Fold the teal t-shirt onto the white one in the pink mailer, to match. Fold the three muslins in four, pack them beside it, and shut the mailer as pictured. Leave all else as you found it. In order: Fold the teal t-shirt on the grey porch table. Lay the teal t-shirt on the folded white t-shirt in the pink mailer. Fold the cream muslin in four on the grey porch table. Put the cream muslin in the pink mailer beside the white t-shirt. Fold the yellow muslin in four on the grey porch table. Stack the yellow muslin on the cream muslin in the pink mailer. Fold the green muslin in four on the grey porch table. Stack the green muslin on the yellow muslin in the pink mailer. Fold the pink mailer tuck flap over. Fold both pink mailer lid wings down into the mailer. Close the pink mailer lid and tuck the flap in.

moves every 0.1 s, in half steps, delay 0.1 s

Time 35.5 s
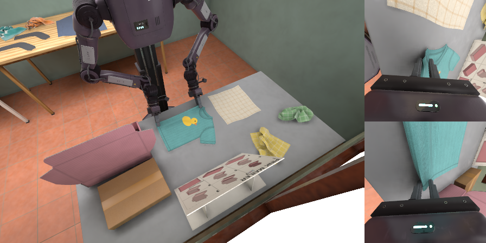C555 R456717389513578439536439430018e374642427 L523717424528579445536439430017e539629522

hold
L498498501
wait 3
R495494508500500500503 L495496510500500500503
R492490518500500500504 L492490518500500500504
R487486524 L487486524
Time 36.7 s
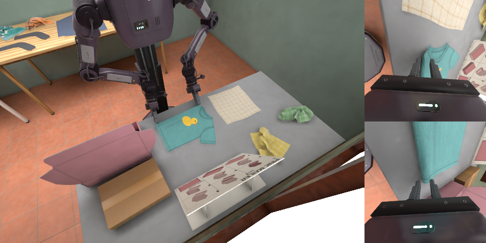C555 R453714394513578438536438430024e372642429 L520714429528579445536439430023e540627526

R497498503
hold
hold
R502472495510500505508e499498485 L502472495510500505507
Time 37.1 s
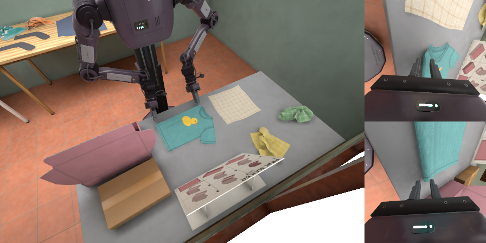C555 R452713395512578438536438430024e372641430 L520713430528579446536439430023e540626526

R506448487521502510515e507500478 L505446485519502510513
R509452478526502512500e517504477 L509450478524502513500
R514466474526500512518 L511466472526500514516e494504500
R518482468524498513500 L515480465526500512500e442540504
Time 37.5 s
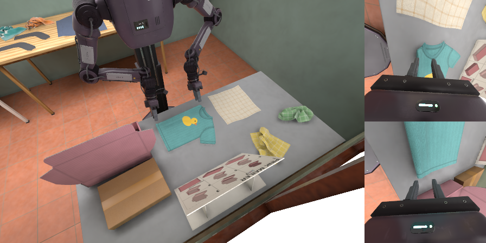C555 R454704392506587451540452422041e373642426 L521704426521588457540452422038e544623525

R520494461523500511500 L520492461523500511500e398570490
R521500454523500511504 L525500457523500511503e377586460
R527500445524500513500 L528502449525500510500e369588416
R532502437524500513500 L532504442526500512500e378576376
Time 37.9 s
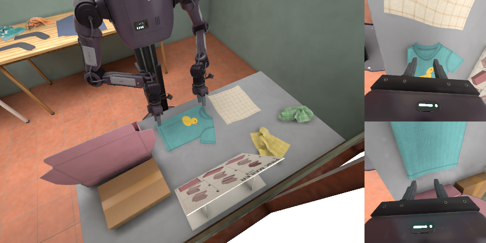C555 R459703382498594467544471415046e381644422 L527703417514596474544471415042e525636522

R537502431524500513503 L532504431524502515503
R537502427524500513500 L532502424524502515500
R535502432523500511503 L527500428523500511500
R530502447518500508500 L522500443518500508500
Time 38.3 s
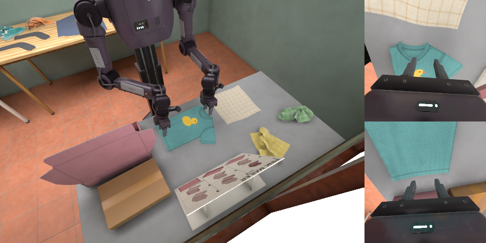C555 R467704367488598485546492411052e399646418 L534704402503600493546492411045e505648490

R518500468510500505500 L515500465510500505500
R506498487 L506498487
L500496500500500500503
hold
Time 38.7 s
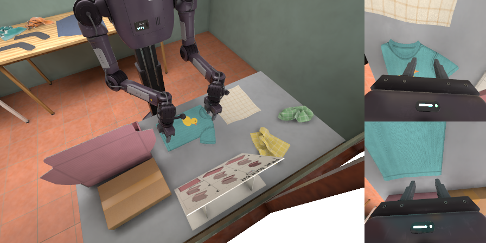C555 R471704360485599492546500411052e411645415 L537704395500600500546500411045e506647475

hold
hold
hold
R499498503 L499500503
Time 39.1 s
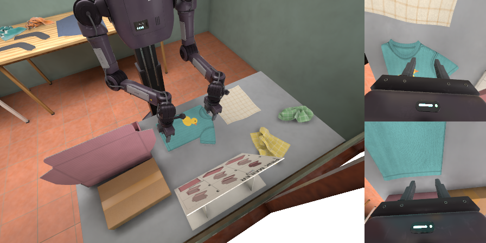C555 R471704360485599492546500411052e411645415 L537704395499600500546500411048e506647475

hold
hold
hold
hold
R498522501 L498520501
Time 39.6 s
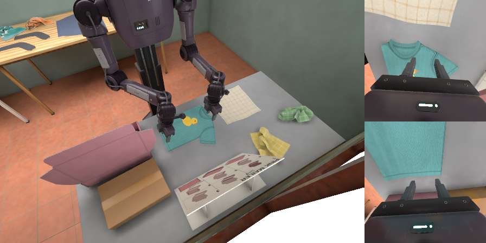C555 R471704360485599492546500411052e410645415 L537704395499600500546500411048e506647475

R497544499 L498544501
R496550501 L501552502
R498546501 L501546502
R496538501 L499536503
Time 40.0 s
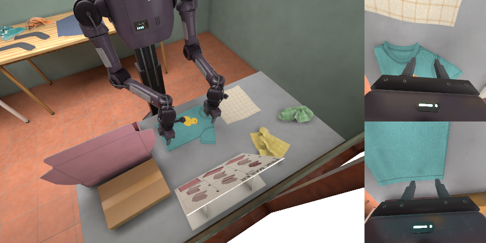C555 R470713360485599492546500411052e414646419 L537713395499600500546500411048e511647476

R496526501 L499528503
R496520501 L498522501
R496518501 L498518501
R498512501 L498512501
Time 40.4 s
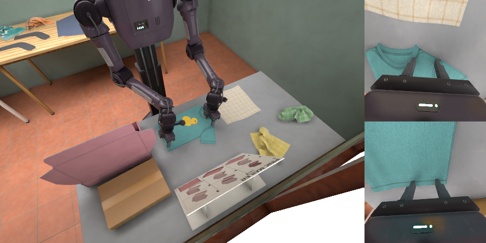C555 R470719360485599492546500411052e417646422 L537719395499600500546500411048e515647477

R498506501 L499506503500500500497
R496506501 L499504503
hold
L498504501500500500496
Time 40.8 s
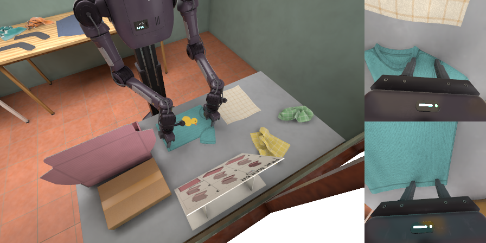C555 R470720360485599492546500411052e418646422 L537720395500600500546500411048e516647477

L498504501500500500510
L499504503500500500503
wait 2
R495506504500500500492 L497504503500500500497
R494506506500500500490 L496504506500500500490
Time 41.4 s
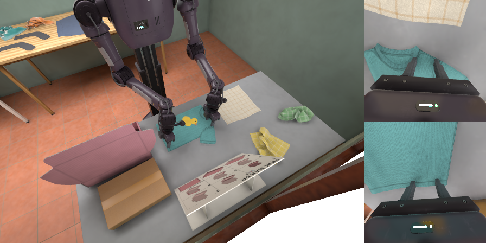C555 R470720360485599492546500411052e418646422 L537720395499600500546500411049e516647477

R495506508500500500490 L495504508500502500492
R493506511501500502490 L495504510500502500490
R493506509501500502490 L495504510
R493506509500500500490 L495504508500500500493
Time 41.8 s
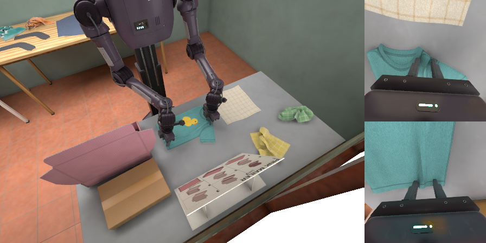C555 R470720361485599492546500411040e417646423 L537720396499600500545500411029e516647478

R493506509500500500492 L495504508
R493506509501500502490 L495504508500500500494
R493506509 L495504510
R493506509500500500491 L497504510500500500494
